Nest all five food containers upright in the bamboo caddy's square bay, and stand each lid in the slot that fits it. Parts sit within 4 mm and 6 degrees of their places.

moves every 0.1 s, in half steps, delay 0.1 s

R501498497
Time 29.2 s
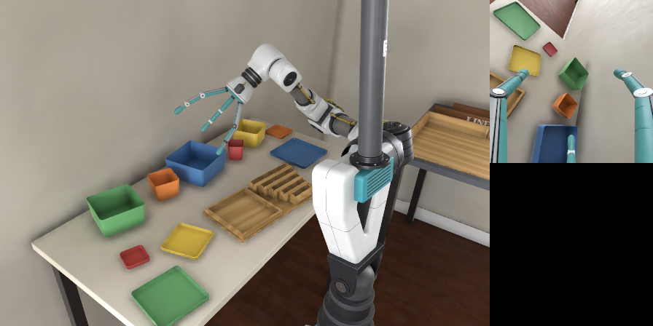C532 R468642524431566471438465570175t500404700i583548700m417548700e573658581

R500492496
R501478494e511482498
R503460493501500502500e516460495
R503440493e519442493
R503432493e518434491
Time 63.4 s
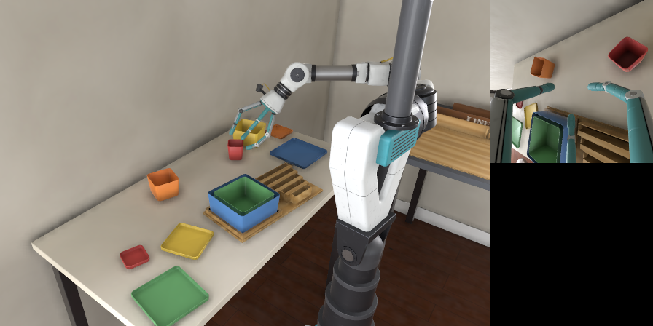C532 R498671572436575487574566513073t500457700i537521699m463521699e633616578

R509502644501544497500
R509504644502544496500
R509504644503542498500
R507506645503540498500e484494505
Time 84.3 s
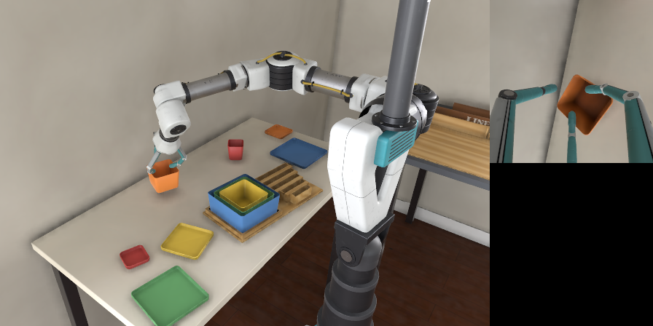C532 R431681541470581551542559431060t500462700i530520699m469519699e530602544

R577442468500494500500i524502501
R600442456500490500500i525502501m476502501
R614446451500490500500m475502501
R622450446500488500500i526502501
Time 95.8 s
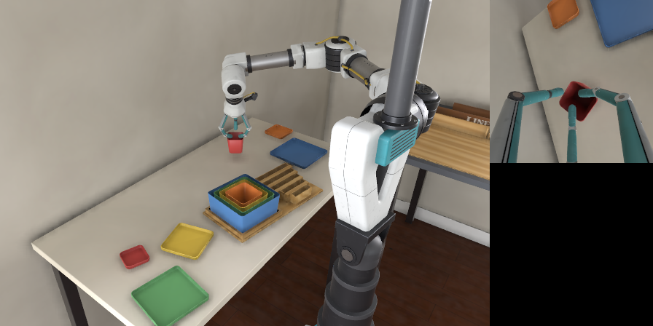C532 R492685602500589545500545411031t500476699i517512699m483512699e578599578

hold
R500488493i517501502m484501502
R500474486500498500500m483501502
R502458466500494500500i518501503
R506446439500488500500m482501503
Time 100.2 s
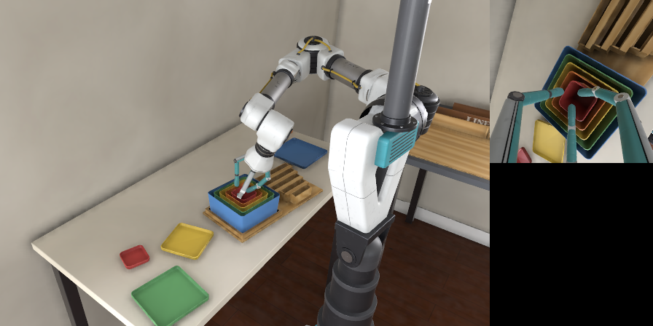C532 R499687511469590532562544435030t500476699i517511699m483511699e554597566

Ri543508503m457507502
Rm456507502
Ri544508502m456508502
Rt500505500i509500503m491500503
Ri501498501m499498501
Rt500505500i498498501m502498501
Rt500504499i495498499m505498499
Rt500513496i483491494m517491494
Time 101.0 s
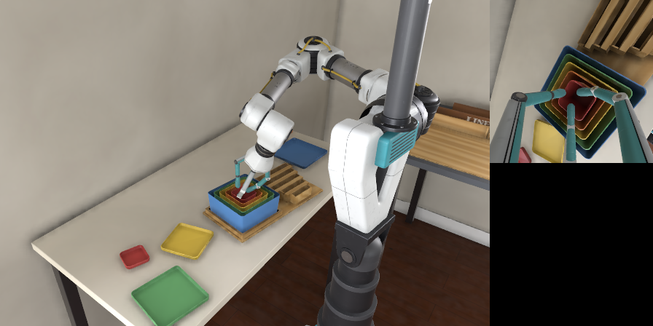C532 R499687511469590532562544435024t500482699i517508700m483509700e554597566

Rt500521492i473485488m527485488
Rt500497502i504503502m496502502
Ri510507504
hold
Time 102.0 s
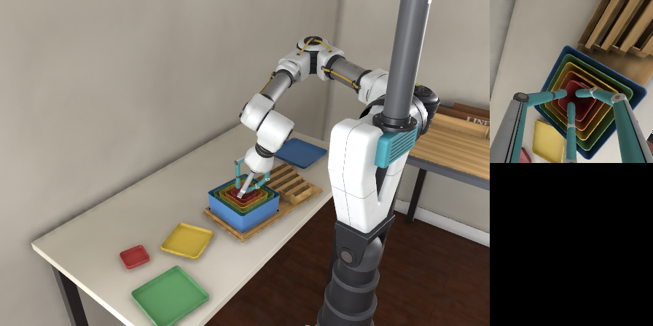C532 R499687511469590532562544435020t500483700i514508699m486508700e554597566

R501458497e511468502
R501448497e514462503
R500448496
R500454496
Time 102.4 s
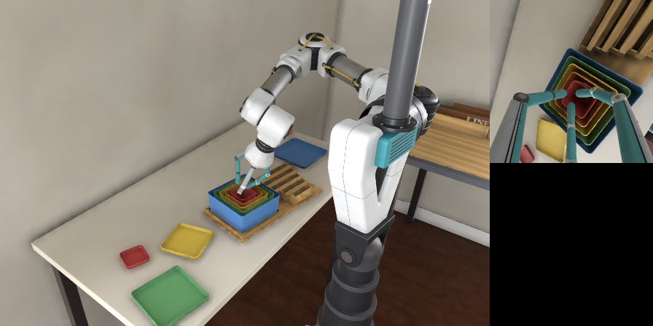C532 R499683511469590532562544435020t500483700i514508699m486508700e555593566

hold
R499484498
hold
hold
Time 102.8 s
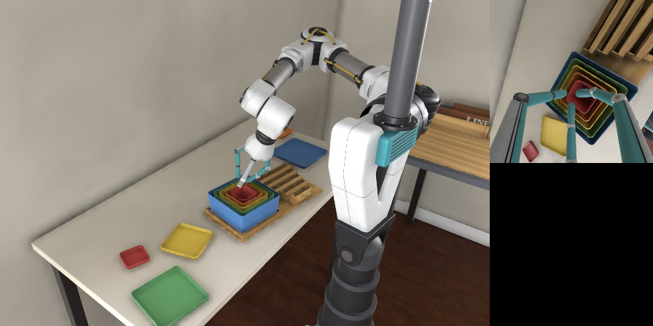C532 R499677511469590532562544435020t500483700i514508699m486508700e556590566

hold
hold
B497498500
B488493500
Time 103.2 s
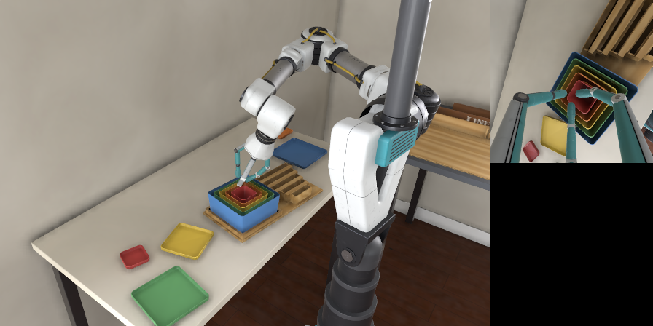C532 R499677511469590532562544435020t500483700i514508699m486508700e556590566

B476486500
B465479501
B456474501
B450471501
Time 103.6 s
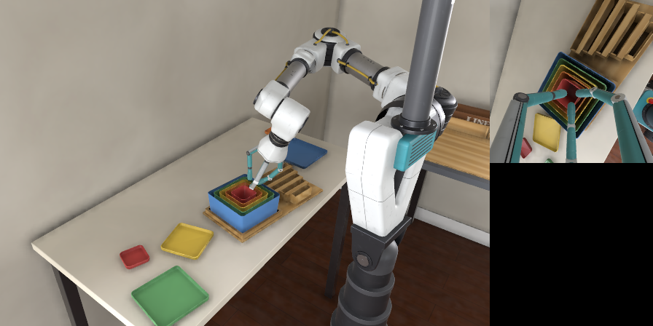C532 R511677506469590532562544435020t500483700i514508699m486508700e566590564

B447470500
B448471500
B453474501
B462478501
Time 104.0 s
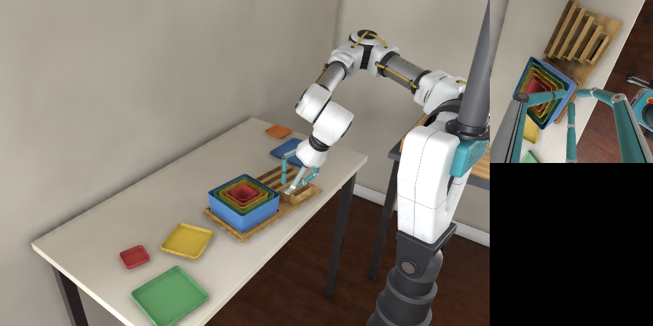C532 R539677500468590532562545435020t500483700i514508699m486508700e596590556

B473484500
B485492500
hold
hold
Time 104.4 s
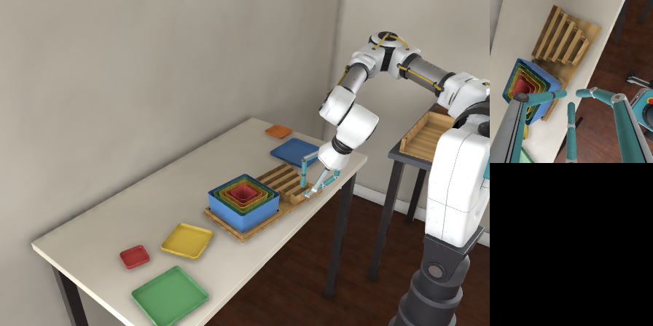C532 R548677498468590532562545435020t500483700i514508699m486508700e603590553

hold
hold
hold
hold
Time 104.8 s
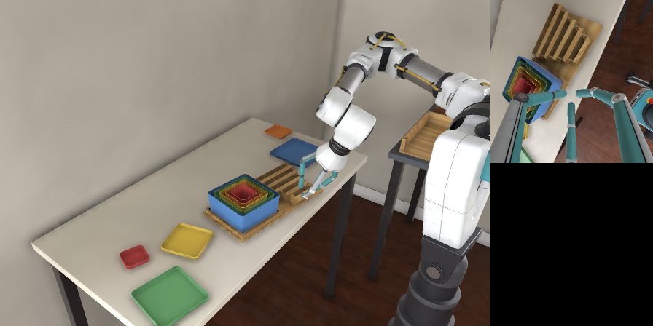C532 R547677497469590532562544435020t500483700i514508699m486508700e603590553

hold
hold
hold
hold
R501486509t500495500i505503500m495503500
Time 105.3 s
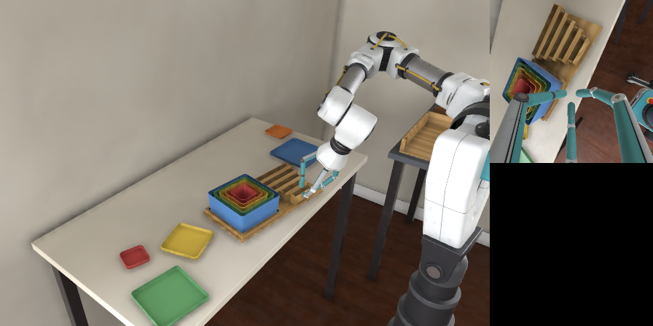C532 R547677498469590532562544435020t500483700i514508699m486508700e604590553

R502476522501500502500t500489500i510505500m490506500
R504472552502500503500t500485500i513508500m487508500
R505476579505498504500t500484500i515508500m485509500
R506484607506498506500t500483500i515509500m485509500
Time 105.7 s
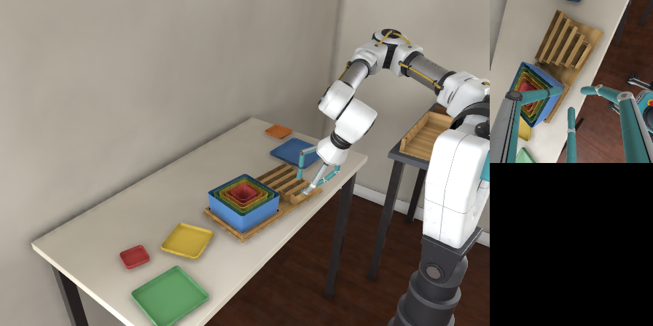C532 R547673504468589532562546436053t500467700i528516699m472516700e611588557

R507492623507498507500t500483500i515509500m485509500
R508498632507498507500t500483500i515509500m485508500e631506547
R508502637510498508500t500484500i515509500m485508500e632506540
R509506638510496508500t500484500i515509500m485509500
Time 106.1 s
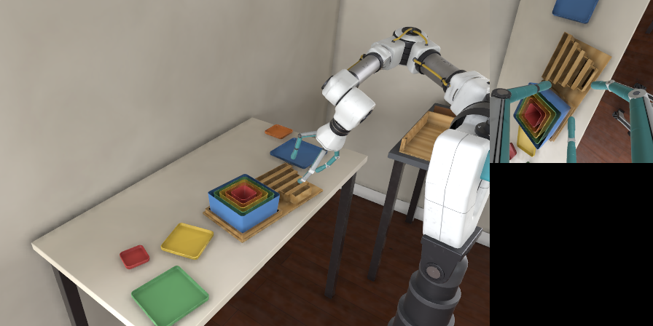C532 R548673522464587534561550438092t500447700i545526700m455526700e625589563

R509508638511496510500t500483500i515509500m485509500
R509512638511496510500t500483500i515508500m485509500
R511514637511498510500t500483500i515508500m485508500e615526513
R511516637511498510500t500484500i515508500m485508500e607528508
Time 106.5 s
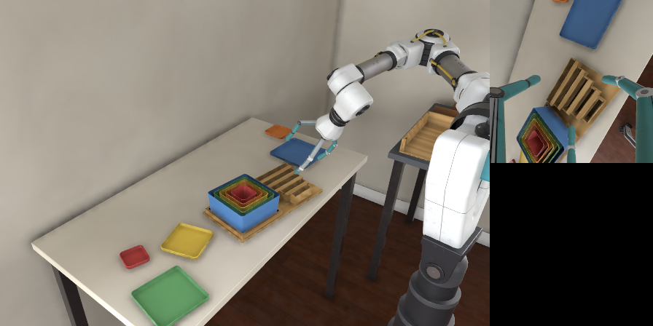C532 R549674545459583538559556442137t500424700i565537700m435538700e645591568

R511516637512498511500t500484499i515509499m485508499e599524504
R511520637512496511500t500488499i511507499m489507499
R511522637512496511500
R511526637511496510500
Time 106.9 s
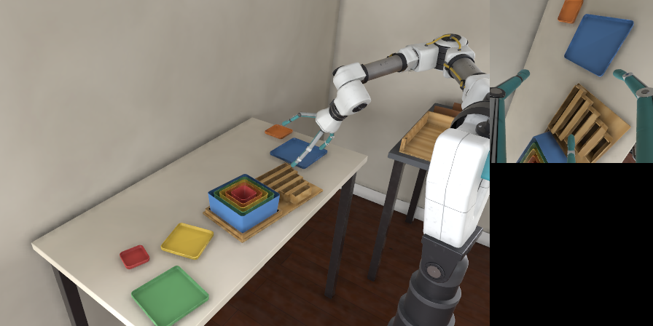C532 R550677567454578542557562446175t500405699i583548699m417548699e661595569

R510528636511498510500i500500501
R510530636510498508500e549526495
R509534631508498509500e537522495
R510536624508498509500e528520496
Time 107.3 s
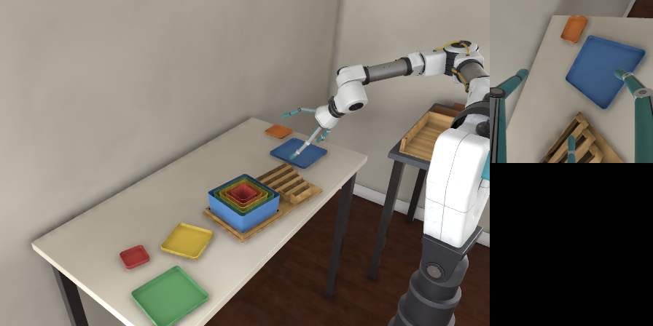C532 R551682592450574545555568451175t500404699i584549700m416549699e672600568

R507536609507498507500
R506538584506498506500
R505538561
R502532534
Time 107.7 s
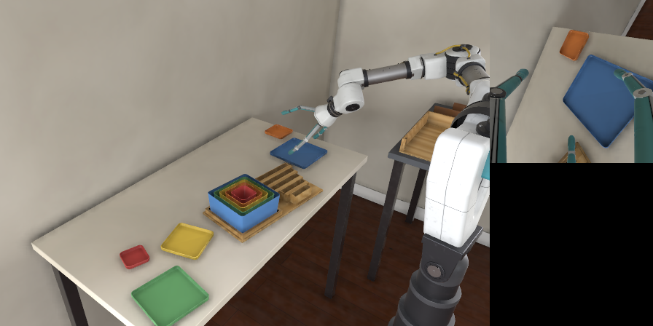C532 R552689608447571547553571453175t500404699i583548700m416549699e673603568

R501524516
hold
hold
hold
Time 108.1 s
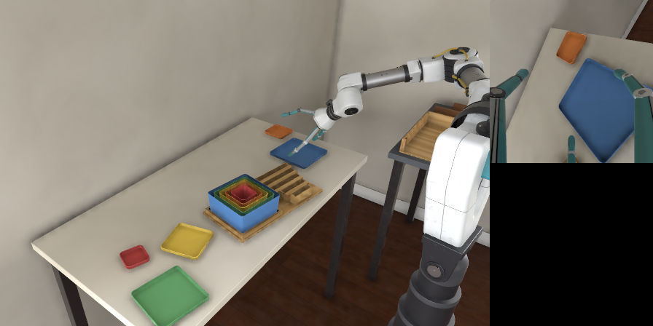C532 R552692610446570547553571454175t500404699i583548700m416549699e672605568

hold
Rt500504500i509505496m491505497
Rt500514503i510506495m490505496
Rt500523506
Rt500523505
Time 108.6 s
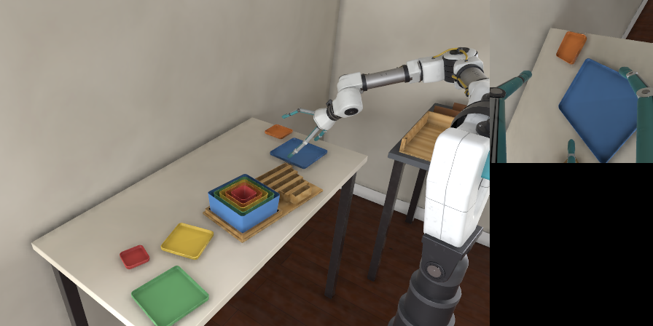C532 R552692610446570547552571454175t500414701i592553696m408553696e672605568

Rt500523503m499501499
Rt500523502
Rt500523501
Rt500523499
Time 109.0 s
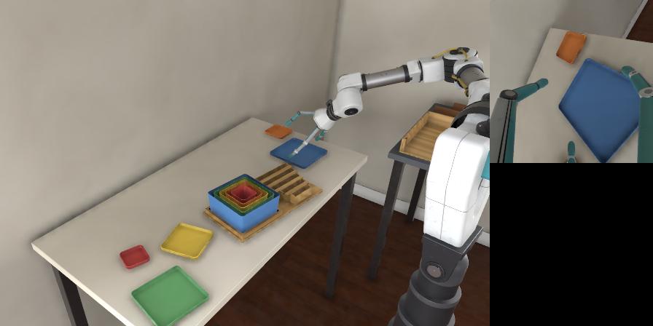C532 R552692610446570547552571454167t500446706i593554695m406554695e672605568

Rt500523498
Rt500523497
Rt500522495
Rt500522494
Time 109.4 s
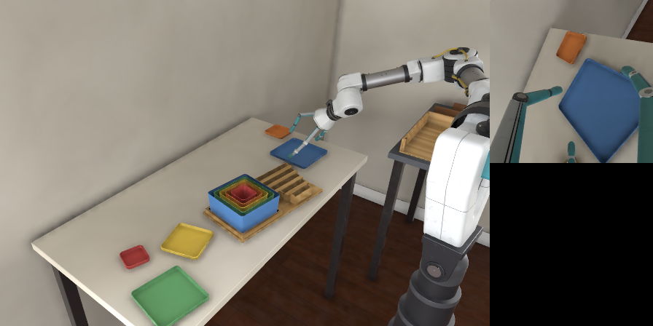C532 R552692610446570547552571454147t500477703i593554695m406554695e672605568

Rt500518495
hold
R501498497
R502504499503500501500
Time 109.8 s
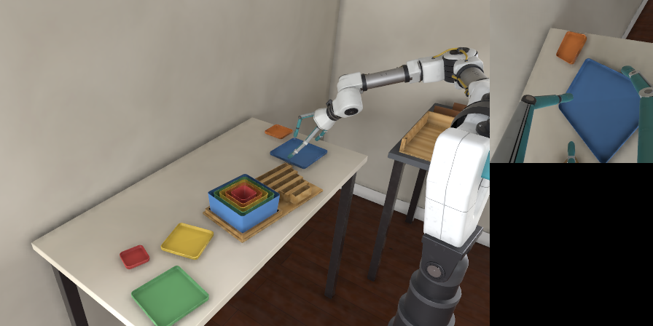C532 R552692610446570547552571454133t500498698i593554695m406554695e672605568

R500512500
R500522500
R500528500
R500530500
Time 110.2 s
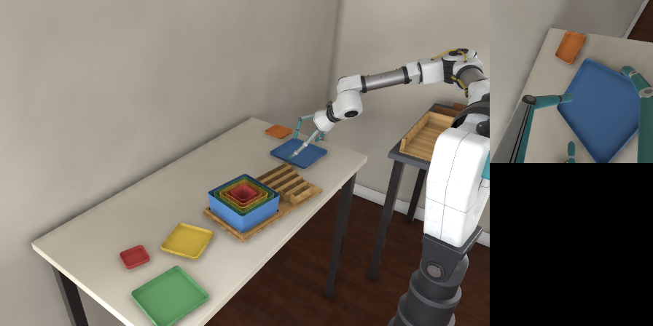C532 R552695611446570548552572454132t500498698i593554695m406554695e672606568

R502526499
R501518497
R501512497
Re494496502
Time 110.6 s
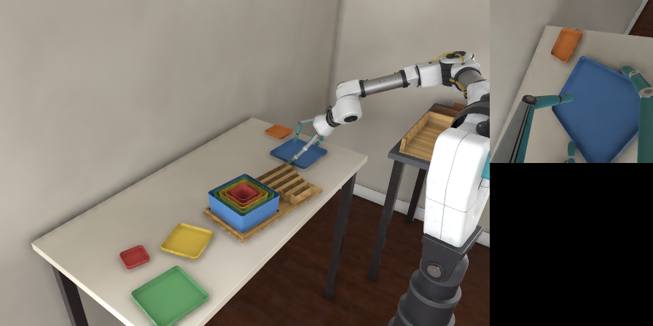C532 R552699611446569548552572454132t500498698i593554695m406554695e671608568

hold
hold
R500498496
hold
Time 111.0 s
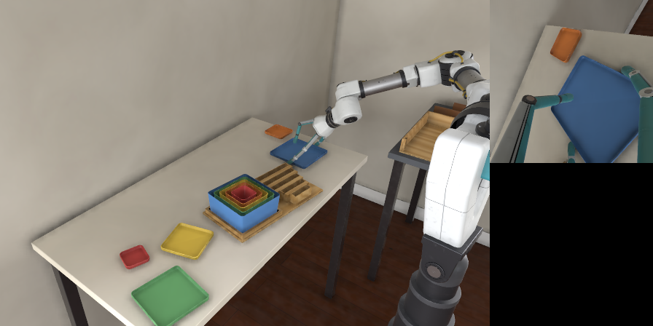C532 R552699611446569548552572454133t500498698i593554695m406554695e670607568

hold
Ri494496503m507496503
hold
Ri492495504m507496504
Ri488495505m511495505
Ri484494506m515494507
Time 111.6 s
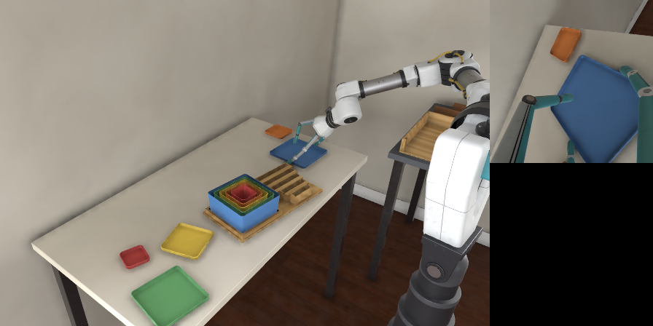C532 R552699611446569548552572454129t500498698i592551696m408551696e670607568

Ri480494507m519494507
Ri477495507m523496507
Ri475497507m523499507
Ri474499507m524501506
hold
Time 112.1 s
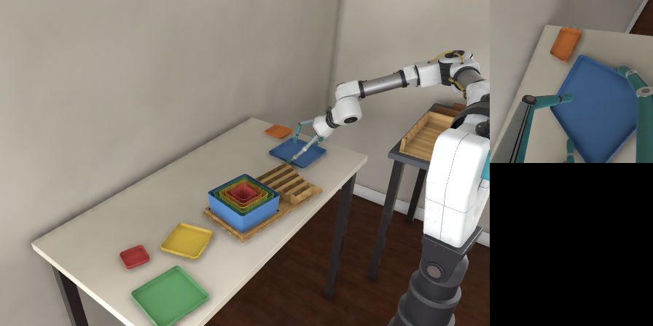C532 R552699611446569548552572454126t500498698i590550697m409550697e670607568

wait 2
R501486497
R501470497
R501446497
R500430496
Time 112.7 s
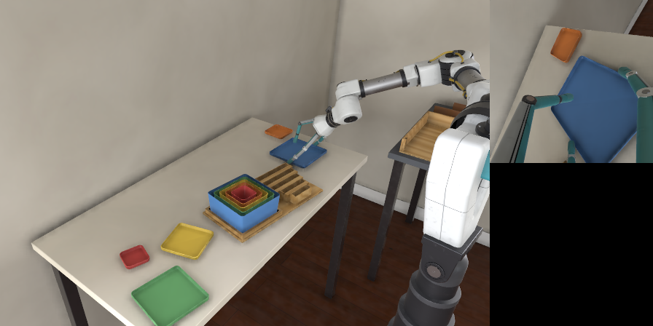C532 R552698611446569548552572454128t500498698i590552697m408553696e671607568

R500432496
R500442496
R500464496
R500478496
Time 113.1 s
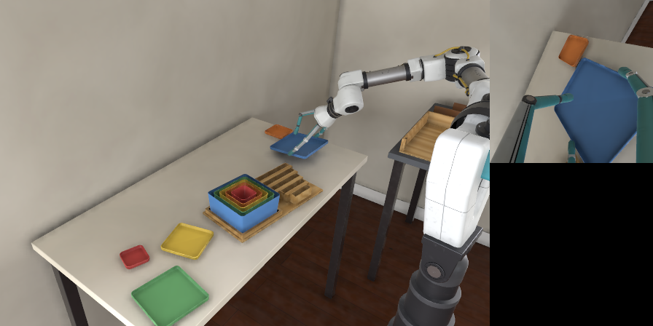C532 R552688611446569548552572454128t500498698i590552697m408554696e674603568

hold
hold
hold
R496480493504492495500
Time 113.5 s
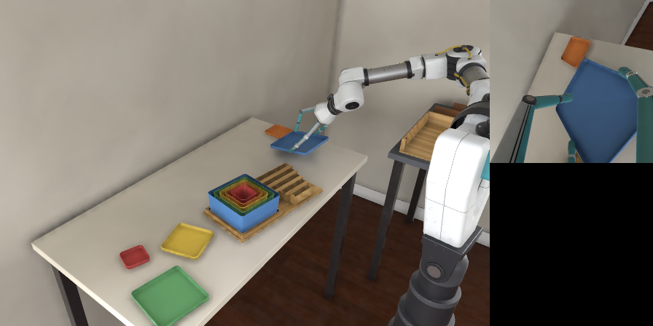C532 R552686611446569548552572454128t500498698i590552697m408554696e674603568

R490462485511484491500e494478499
R478442469522470479500
R466430450533456470500
R455430429543444459500
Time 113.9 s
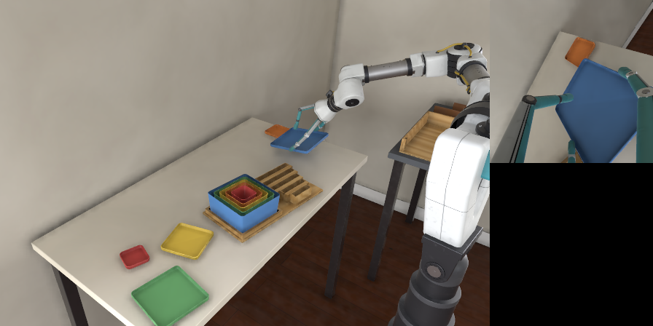C532 R550680609446570547561571465128t500498698i590552697m408554696e672598568

R451434415548436453500
R450444406552430451500e445444499
R454454404552428448500e441442497
R459462405552428448500e439440493
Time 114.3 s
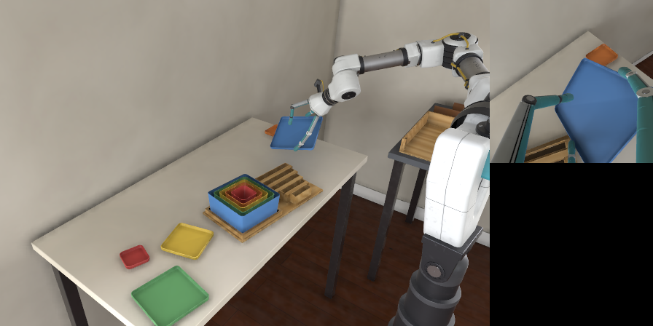C532 R544672598447570547580560502128t500498698i590552697m408554696e667592568

R465470406552428448500e437440490
R470476408552428448500e440442488
R477482411555426449500e440440483
R481488413555426449500e438440480
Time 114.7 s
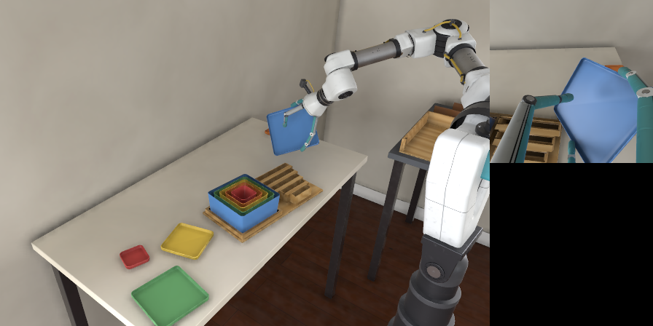C532 R537667583448572547583529548128t500498698i589552697m408554696e656582566

R485490417555426449500
R488492420552428448500
R491494425552428448500
R493494429552428448500e448468478
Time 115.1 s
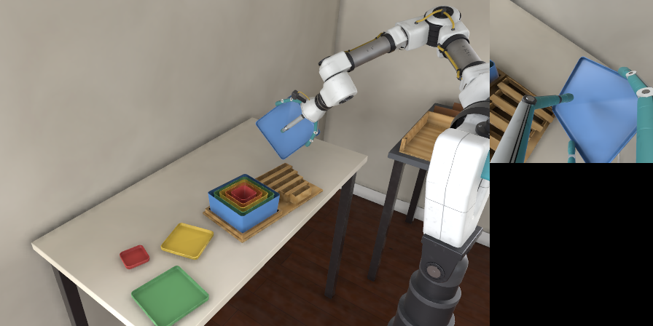C532 R535666569449572548554483583128t500498698i589552697m408554696e643570562

R494496430554428447500
R493494433555428449500
R492496434555426449500
R488502436555428449500e440470469
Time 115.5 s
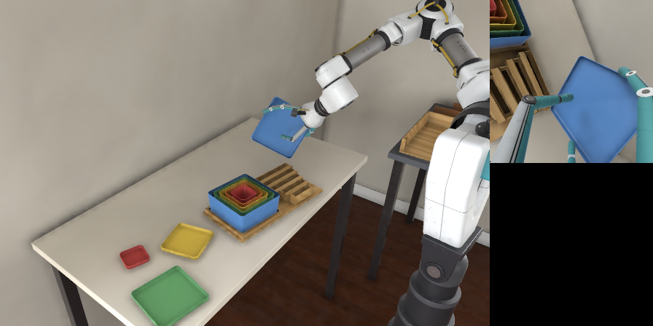C532 R534665560450572549516452586128t500498698i590552697m408554696e637566559

R487514438552430448500e435484472
R488538451547436454500e434500478
R493560467538446462500e436512481
R497570481524464475500
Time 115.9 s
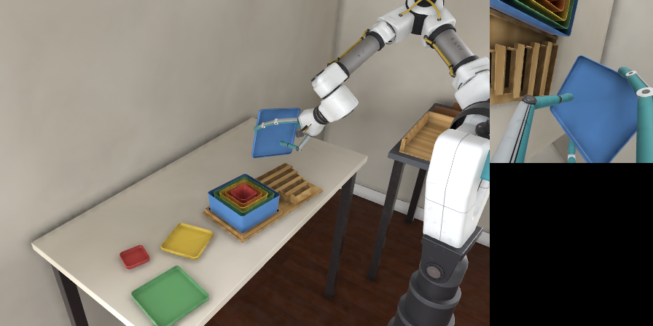C532 R532667551451571550469432566128t500498698i590552697m408554696e626561553

R501566490
R501550494
R501534497e490538514
R502518496503500501500e501530516
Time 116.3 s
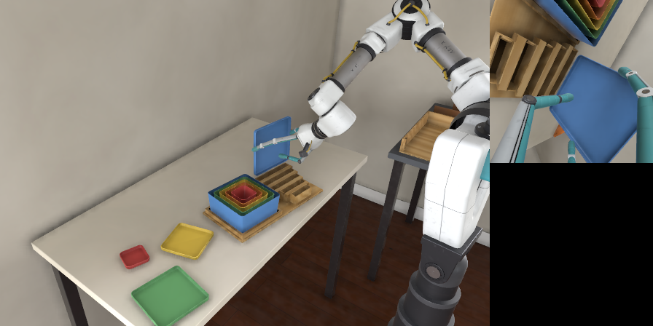C532 R531678549451571550452430552128t500498698i590552697m408554696e618565552

R501508497e503522512
hold
hold
hold
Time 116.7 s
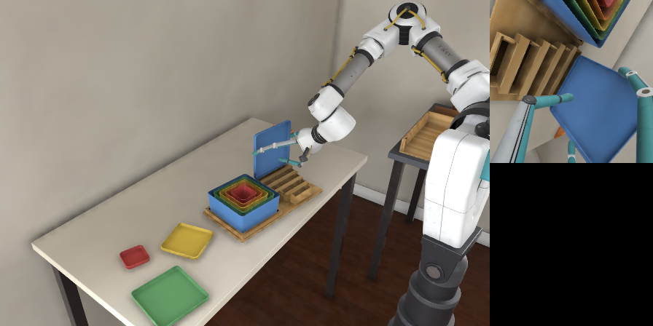C532 R531681549451571551452429552128t500498698i590552697m408554696e618569554

R496504498501500502500
R493512497505502504500
R493518497
R497524495
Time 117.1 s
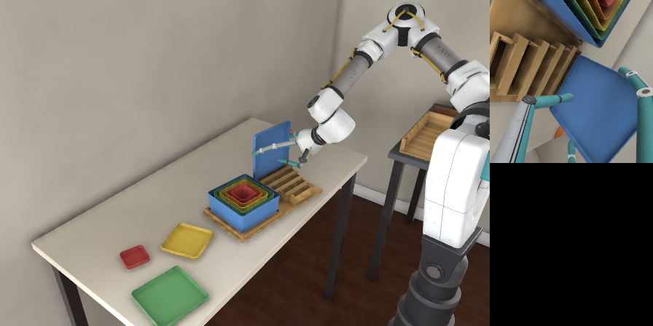C532 R531682549450569552453428551128t500498698i590552697m408554696e617570554

R498532497
R500540496
R503538493
R506528491
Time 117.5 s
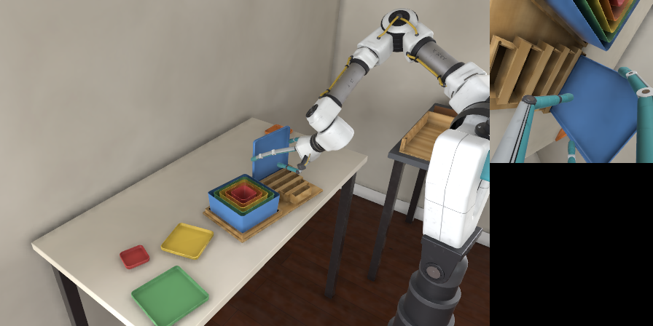C532 R531687549450569553454427551128t500498698i590552697m408554696e614574554

R510520489
R510516486
R509514487
R506512491500500500500
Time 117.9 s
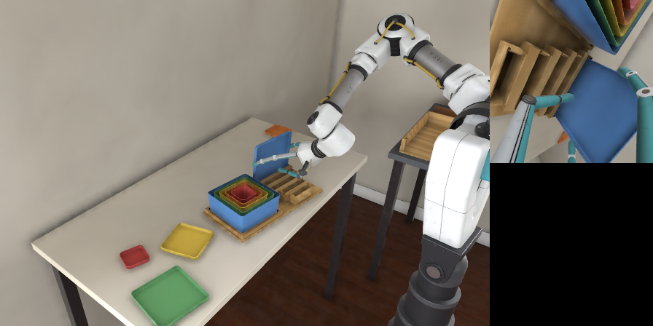C532 R532691547450569553454427551128t500498698i590551697m408554696e612578555

hold
hold
R497500499
R495500503
